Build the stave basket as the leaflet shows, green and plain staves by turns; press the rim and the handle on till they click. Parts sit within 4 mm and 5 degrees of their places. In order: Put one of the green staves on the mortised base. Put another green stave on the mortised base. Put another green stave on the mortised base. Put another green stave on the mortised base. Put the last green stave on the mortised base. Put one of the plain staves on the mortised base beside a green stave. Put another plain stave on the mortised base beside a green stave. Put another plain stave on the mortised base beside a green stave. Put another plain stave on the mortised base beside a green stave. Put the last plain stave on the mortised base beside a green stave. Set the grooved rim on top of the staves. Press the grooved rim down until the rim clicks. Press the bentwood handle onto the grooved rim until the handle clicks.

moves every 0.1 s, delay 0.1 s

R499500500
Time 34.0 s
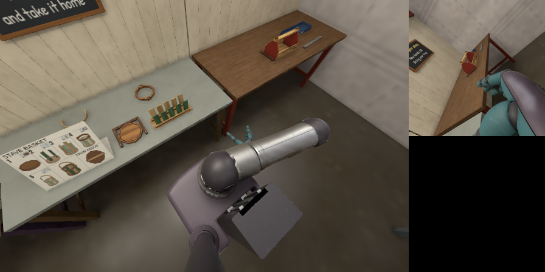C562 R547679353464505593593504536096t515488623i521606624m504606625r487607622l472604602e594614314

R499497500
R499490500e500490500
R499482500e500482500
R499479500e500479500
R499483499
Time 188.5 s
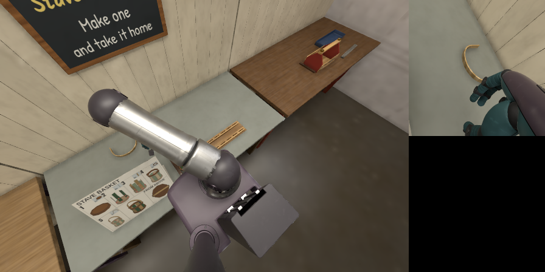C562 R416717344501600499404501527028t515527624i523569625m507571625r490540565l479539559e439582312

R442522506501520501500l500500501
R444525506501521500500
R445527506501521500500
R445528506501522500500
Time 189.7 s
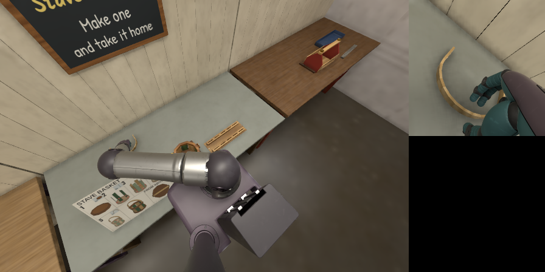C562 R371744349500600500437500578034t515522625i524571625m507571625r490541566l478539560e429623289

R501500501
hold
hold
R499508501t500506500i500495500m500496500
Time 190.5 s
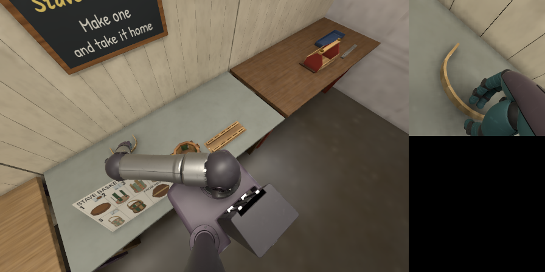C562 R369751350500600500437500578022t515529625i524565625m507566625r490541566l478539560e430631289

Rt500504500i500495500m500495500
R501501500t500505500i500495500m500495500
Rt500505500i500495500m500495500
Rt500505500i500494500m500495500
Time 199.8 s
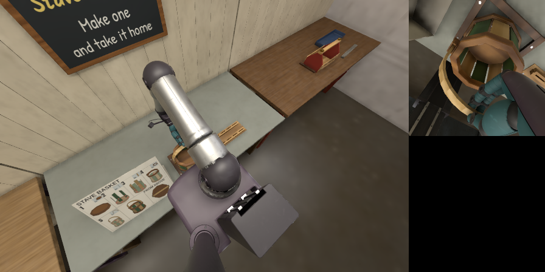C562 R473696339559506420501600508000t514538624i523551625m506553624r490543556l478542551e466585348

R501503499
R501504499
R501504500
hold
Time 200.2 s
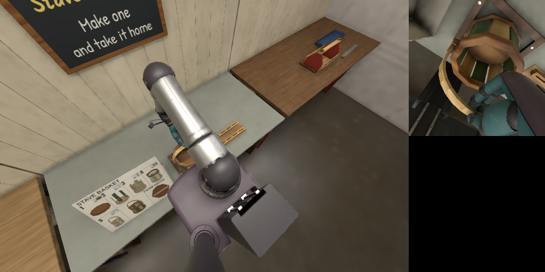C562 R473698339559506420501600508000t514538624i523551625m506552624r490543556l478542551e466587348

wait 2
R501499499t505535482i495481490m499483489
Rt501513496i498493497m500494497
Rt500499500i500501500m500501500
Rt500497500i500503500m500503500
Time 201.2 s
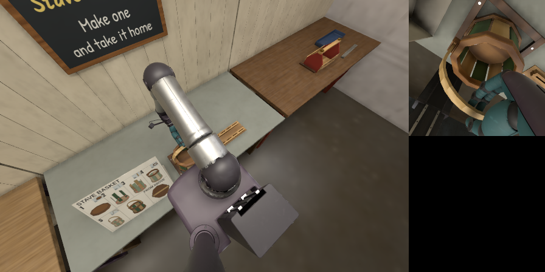C562 R473698339559506420501600508024t515527624i524565625m506566625r490542558l478540554e466587348

Ri500502501l501500503
Rl500500503
R500500501t500501500m500499500r500500502l500500502
R496499507r500500502
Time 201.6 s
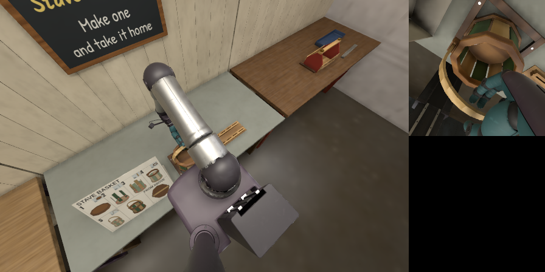C562 R473698339559506420501600508027t515525624i524568626m506568625r490541563l478540557e466587348

R491498514r500500502l500500501
R485496521r500500502l500500501
R482494525
R481486526
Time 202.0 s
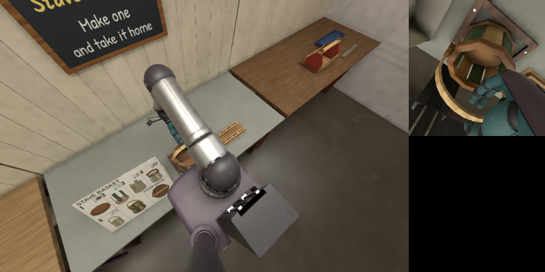C562 R469697344559506420501600508026t515526624i524567626m506567625r490541565l478540559e466589349

R482477525
R484470523l501499501
R485467521
R488470517
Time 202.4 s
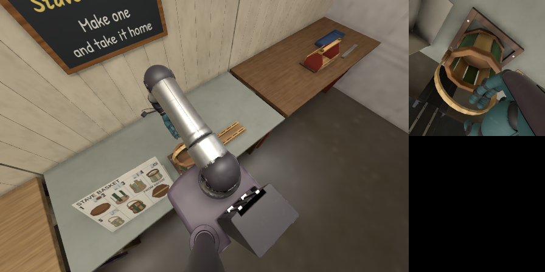C562 R462689353559506420501600508026t515526624i524567626m506567625r490541566l479539559e466590349

R491477512
R496486507
hold
hold
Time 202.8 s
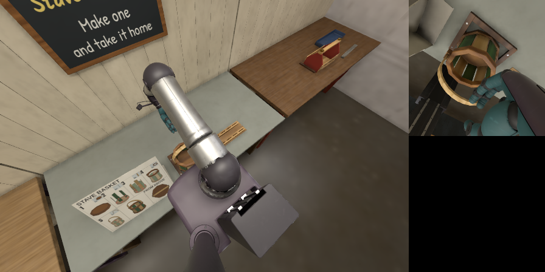C562 R459682358559506420501600508026t515526624i524567626m506567625r490541566l479539560e466587348

hold
hold
hold
hold
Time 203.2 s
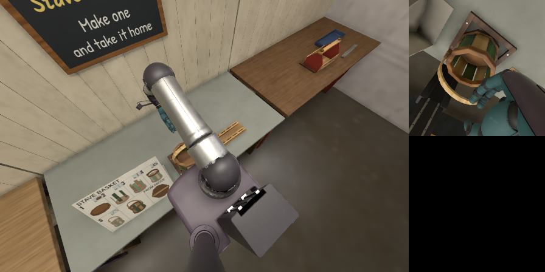C562 R459681358559506420501600508026t515526624i524567626m506567625r490541566l479539560e466587348

hold
hold
hold
hold
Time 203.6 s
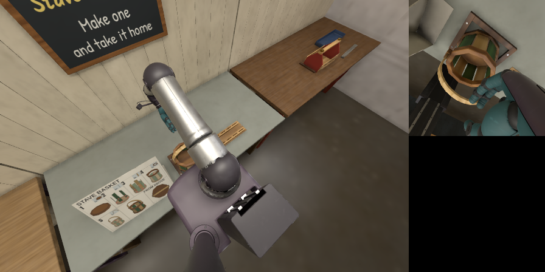C562 R459681358559506420501600508026t515526624i524567626m506567625r490541566l479539560e466587348

done
